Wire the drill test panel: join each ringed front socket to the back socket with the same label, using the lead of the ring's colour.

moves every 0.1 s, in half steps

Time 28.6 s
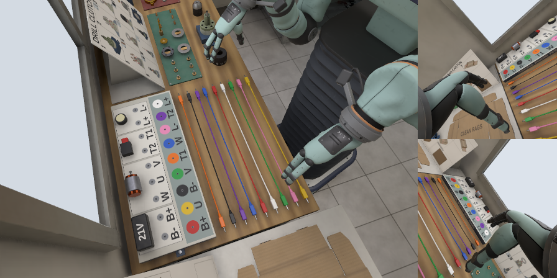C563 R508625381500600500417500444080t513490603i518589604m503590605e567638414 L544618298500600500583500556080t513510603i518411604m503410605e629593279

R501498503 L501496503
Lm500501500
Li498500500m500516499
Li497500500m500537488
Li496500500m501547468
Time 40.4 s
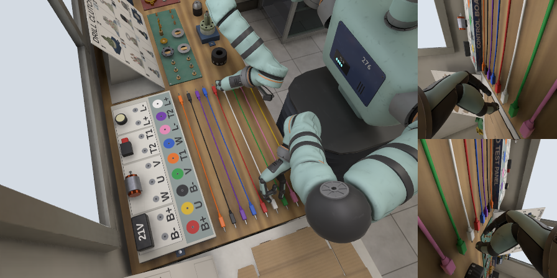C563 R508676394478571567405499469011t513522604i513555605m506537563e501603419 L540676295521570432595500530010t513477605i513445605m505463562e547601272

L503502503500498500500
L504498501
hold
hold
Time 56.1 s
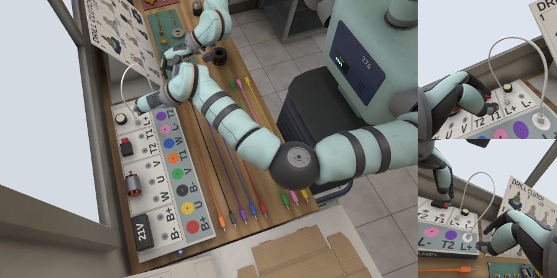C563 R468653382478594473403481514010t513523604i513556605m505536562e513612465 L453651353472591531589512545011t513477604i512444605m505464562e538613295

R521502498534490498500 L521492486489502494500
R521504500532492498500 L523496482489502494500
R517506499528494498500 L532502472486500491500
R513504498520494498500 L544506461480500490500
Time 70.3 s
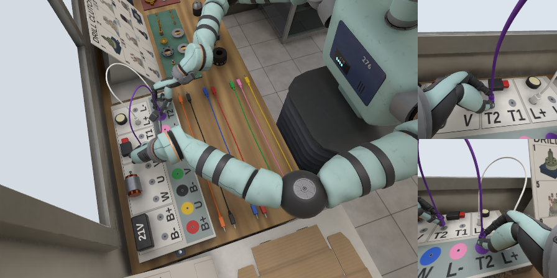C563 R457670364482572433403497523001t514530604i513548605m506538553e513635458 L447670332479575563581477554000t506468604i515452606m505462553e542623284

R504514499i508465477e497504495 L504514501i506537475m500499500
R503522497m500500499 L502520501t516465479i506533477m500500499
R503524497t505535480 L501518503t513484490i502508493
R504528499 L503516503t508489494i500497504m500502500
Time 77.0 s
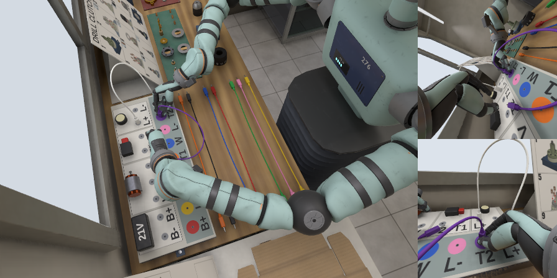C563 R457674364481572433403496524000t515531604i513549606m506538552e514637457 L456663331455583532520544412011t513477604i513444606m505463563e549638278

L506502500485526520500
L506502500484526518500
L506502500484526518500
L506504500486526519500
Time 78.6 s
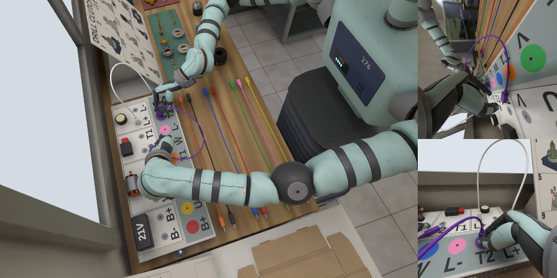C563 R457674364481572433403496524000t515531604i513549606m506538552e513637457 L457668331440571538447501415011t513477604i513444606m505463563e541632292

hold
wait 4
L506496500
L508496501
hold
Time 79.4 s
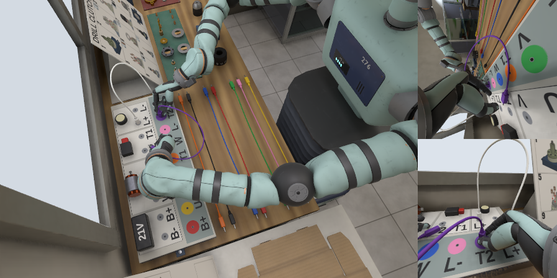C563 R457674364481572433403496524000t515531604i513549606m506538552e513637457 L457668331440571538447501415011t513477604i513444606m505463563e542632292

hold
L504498499
hold
L509504499
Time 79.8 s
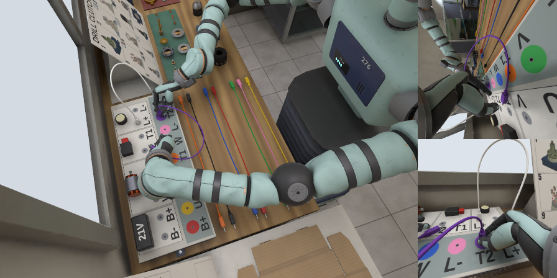C563 R457674364481572433403496524000t515531604i513549606m506538552e514637457 L457669331440571538447501415011t513477604i513444606m505463563e542632292

L513512500
L513522500500502500500
L509528499
L503522499
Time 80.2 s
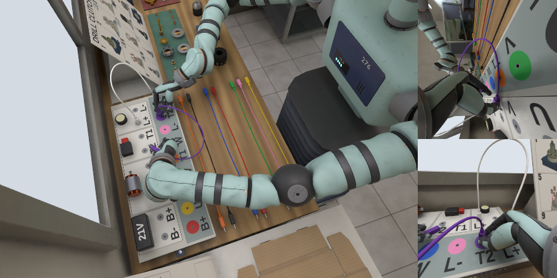C563 R457674364481572433403496524000t515531604i513549606m506538552e513637457 L459674331440571538447501415011t513477604i513444606m505463563e543635292

L498512499
L498506499
L500502500
hold
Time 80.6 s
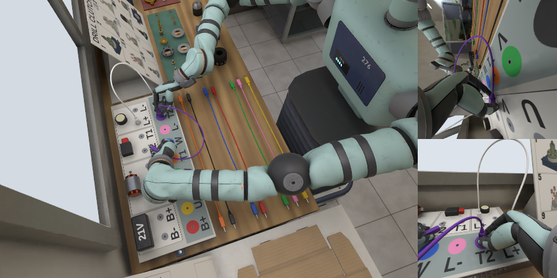C563 R457674364481572433403496524000t515531604i513549606m506538552e513637457 L457676331440571538446501416011t512477604i513444606m505463563e540632297

hold
hold
Lt500496501i500506500
hold
Lt501495500i501507499
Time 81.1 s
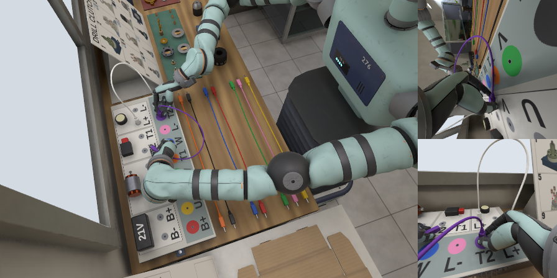C563 R457674364481572433403496524000t515531604i513549606m506538552e513637457 L457676331440571538446501416007t512474605i513446606m505463563e540631298

Lt501493499i501509499
Lt501493499
Li501508500
Lt500497499i501507498
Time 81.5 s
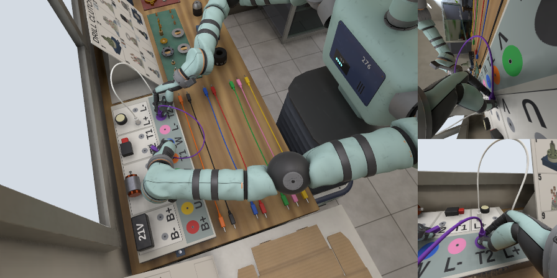C563 R457674364481572433403496524000t515531604i513549606m506538552e513637457 L457676331440571538446501416002t512471605i513450607m505463563e540631298

Lt501492497i502511495m500500498
Lt502487495i503516493m500500497
hold
Lt501487495i503516494m500500497
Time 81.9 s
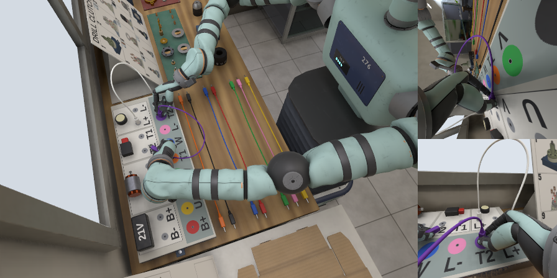C563 R457674364481572433403496524000t515531604i513549606m506538552e513637457 L457676332440571538446501416000t513470604i513450606m505463560e540631298

hold
Lm500500497
L509500499
hold
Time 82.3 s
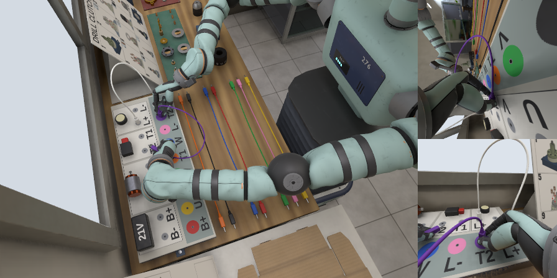C563 R457674364481572433403496524000t515531604i513549606m506538552e513637457 L457676332440570538447501415000t512470604i514451606m505463557e540632297

L509500499m500500498
L509498499
hold
L511496499t502487496m500500498
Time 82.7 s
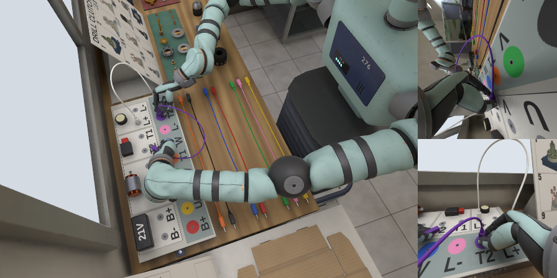C563 R457674364481572433403496524000t515531604i513549606m506538552e513637457 L457676332440571538447501415001t512470604i514451606m506463555e541633296

L515490499
L511480497504494495500
Rt502530484i507467481 L504466495507484490500t502490497i501510496m500499498
Rt502529485i506468482 L499466496511478485500t502493498i500507498m500499499e502492480
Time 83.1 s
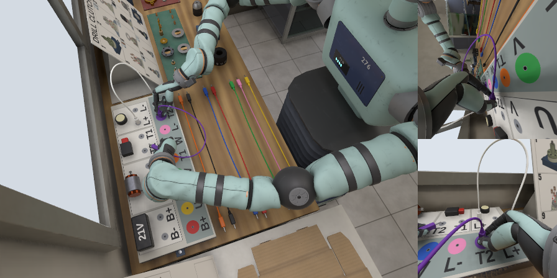C563 R457674364481572433403496524000t514532604i513549606m506538552e513637457 L458671331441573536454507412001t512471604i514451606m506462553e543635291

Rt502526487i506470484 L498472493516476482500e503492484
L501476492516474482500m500500501
L505476491516472482500m500501502
L507476492516472482500
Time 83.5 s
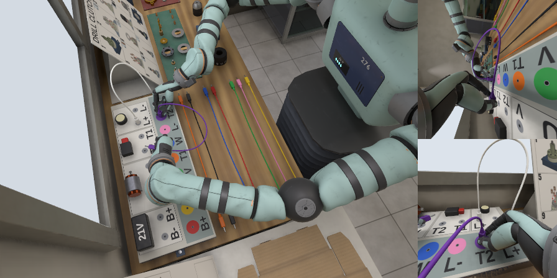C563 R457674364481572433403496524000t514531604i513549606m506538552e513637458 L458667329445577533475523406001t513471604i513451606m506463554e545636284

L507478492516474482500
L507478492516474482500
L507478492517474480500
L507480490517474480500
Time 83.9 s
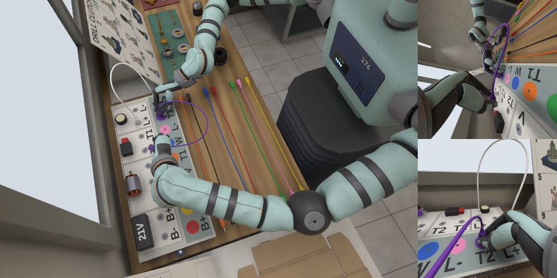C563 R457674364481572433403496524000t514531604i513549606m506538552e513637458 L459663328450581532499536407001t513471604i513451606m506463555e549637278

L506482489516474482500
L506482487518474483500
L508482488518474483500
L509482486516474482500
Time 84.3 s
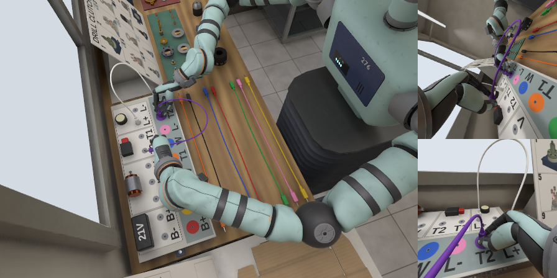C563 R457674364481572433403496524000t514531604i513549606m506538552e513637458 L460659325455583533524546415001t513471604i513451606m506463555e553638272

L509484484516474482500t500494498
L509486486517474485500
L507486485517474485500t500493498i501509497e514490477
L509486484518476483500i501507497e512484476
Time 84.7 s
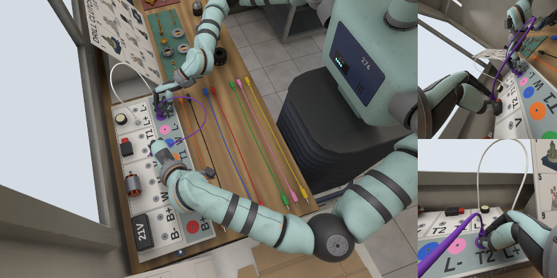C563 R457674364481572433403496524000t514531604i513549606m506538552e513637458 L461657322460584535546552428001t512471604i513451606m506463555e557636266

L509484484518476483500t501491498i502509497
L509484486518474483500t501492498i501508498
L507486483516474482500t501491497i501509497m500500499
Rt502528486i506469483 L507486483516474482500t501490497i501511496m500499499
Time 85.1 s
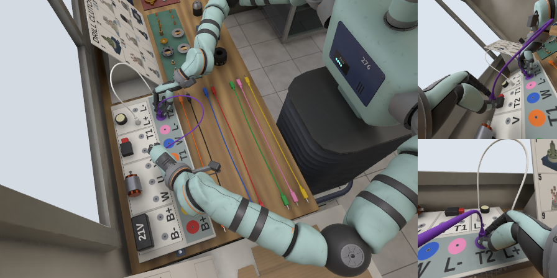C563 R457674364481572433403496524000t514531604i513549606m506538552e513637458 L463654318464585539566553447001t512471604i513451606m506463554e560632260

Rt502526487i506470484 L509484486518474483500t501491497i501509497m500499498
Rt502528486i506469483 L508486488518474483500t502489497i502510497
Rt502526487i506470484 L506484489518474483500t502488496i502511496
Rt502528486i506469483 L503484490518474483500t502489497i502510497
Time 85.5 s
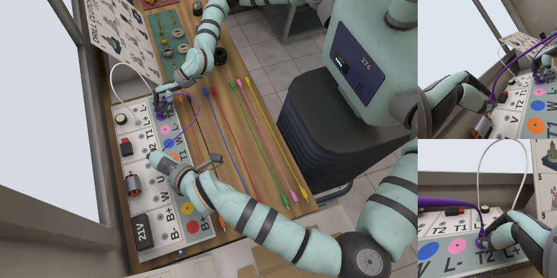C563 R457674364481572433403496524000t514531604i513549606m506538552e513637458 L463652315467584544582549469001t513471604i514451606m506462553e562623255

L502486492518474483500t501493498i501507497
Rt502526487i506470484 L503488497518472483500i501507498m500500501
L501486498518472483500
L497486501518474483500m500501502
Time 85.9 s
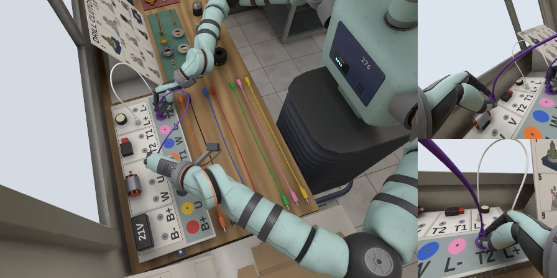C563 R457674364481572433403496524000t514531604i513549606m506538552e513637458 L463649315468582548592540493002t513471604i514451606m506462553e562617254

L494488505518472483500
Rt503530485i507467482 L492490506519472485500
Rt503533481i508464478 L491488510519472485500
Rt503532482i508465479 L488490513519472485500
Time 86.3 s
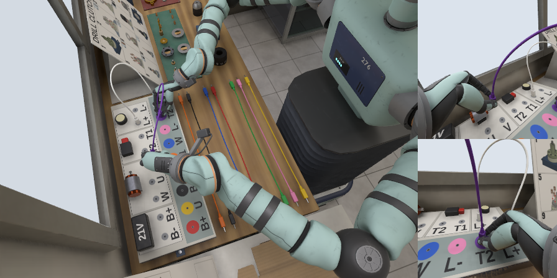C563 R457674364481572433403496524000t514532604i513549606m506538552e513637458 L461647316467578553595527518001t513471604i514451606m506463555e560620256

Ri508464478 L485492514519472485500
Rt502527487i506470484 L484494518519472485500
Rt502528486i506469483 L483496522519474487500
Rt502527487i506470484 L479504527517474486500
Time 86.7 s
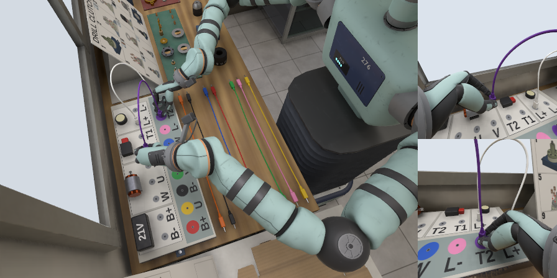C563 R457674364481572433403496524000t514532604i513549606m506538552e513637458 L456647321465574557591512540001t513471604i514451606m506463555e555623262

L472516535517472486500
L468532542516476488500t501492498i501509497
L466548548511484493500t501491497i501510496m500499499
L473556538506492495500t502489497i502512496
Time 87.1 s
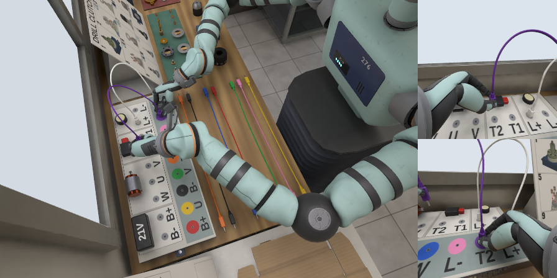C563 R457674364481572433403497524000t514531604i513549606m506538552e513637457 L448656331462571559584500554001t513471605i513451606m506462554e548628274

L490554518t502487496i502512495
Rt503530484i507467481 L501542503t502486495i502514495m500500499e500518513
Rt503533481i507464478 L503526497t501491497i501510497
Rt504536479i509462475 L504514499t501493498i501507498
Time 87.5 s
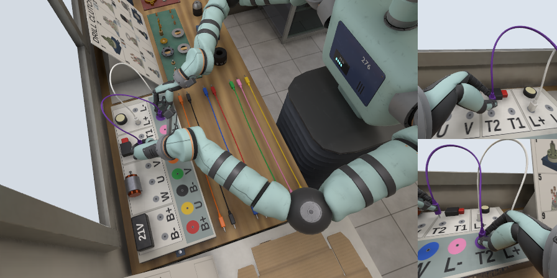C563 R457674364481572433403496524000t514532604i513549606m506538552e514637457 L447664331462571559584500555001t513471604i513451606m506462553e547632278

Rt503530484i507467481 Lt501494498
Rt502526487i506470484 Lm500500501
hold
Rt502527487
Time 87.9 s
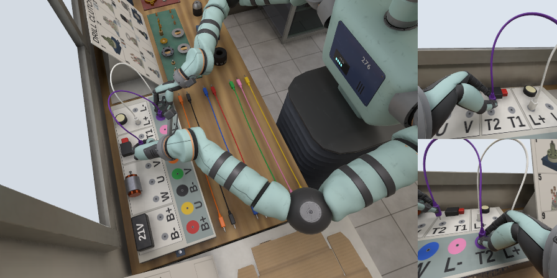C563 R457674364481572433403496524000t514531604i513549606m506538552e514637457 L448665332462571559584500555002t513471604i513451606m506462554e547633278

hold
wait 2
Rt503530484i507467481
Rt503529485i507468482 L500496500
Rt502527487i506470484
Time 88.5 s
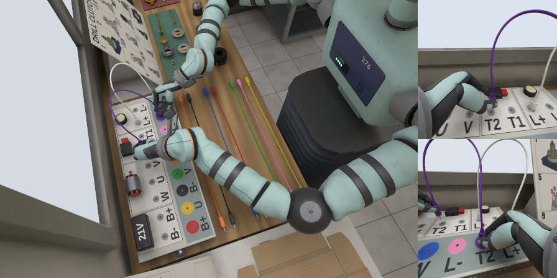C563 R457674364481572433403496524000t514532604i513549606m506538552e514637457 L447665332462571559584500555002t513471604i513451606m506462554e547633279

Rt502528486i506468483
L503498499
Ri506469484
Rt503532483i507465480
Rt504535480i508462476 L503500499
Rt503534481i508463477 L503502499497500501500
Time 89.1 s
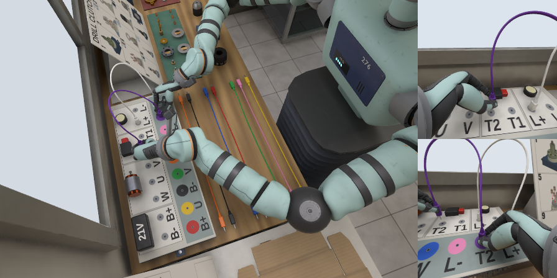C563 R457674364481572433403496524000t514532604i513549606m506538552e514637457 L447665332462571559584500555002t513471604i513451606m506462554e547633279

Rt503531484i507466481 L503508499
Rt502529486i506468483 L503512499496500501500
Rt502527487i506469484 L503512499
Rt503530484i507466481 L503512499
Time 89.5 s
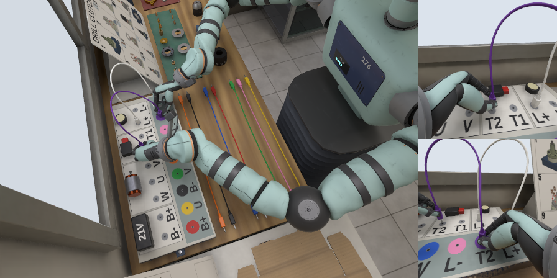C563 R457674364481572433403496524000t514532605i513550607m506538552e513637457 L447668331461572557584502554002t513471604i513451606m506462554e547635280

Rt503534481i508463477 L503510499
Rt504536478i509460474 L503506499
L503504499
Rt503531483i508465480 Lt500492498
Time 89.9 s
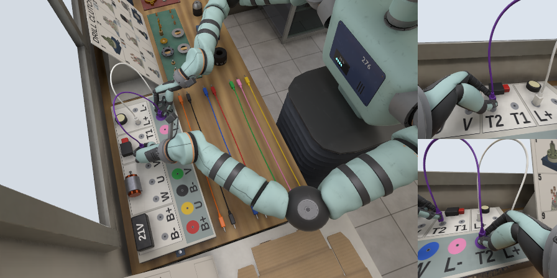C563 R457674364481572433403496524000t514532604i513550607m506538552e514637457 L447670331461572557584502554002t514471604i513451606m506462554e547636280

Rt501524489i505472486m500500499 Lt500491497i502509497
Rt501520492i505475490 Lt500489497i502511496m500500499
Rt501524489i505472486m499500500 Lt500488496i502512495
Rt502528487i506468484m500500501 Lt500487496i502513495
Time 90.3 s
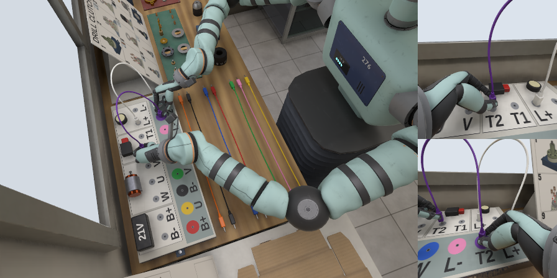C563 R457674364481572433403496524000t514531605i513550607m506538551e513637457 L447670331461572557584502555001t514471604i514452606m506462553e547636280

Rt503531483i508465480 Lt500485495i502514495
Rt504534481i508463477
Rt504537478i509460474 Lt500486495
hold
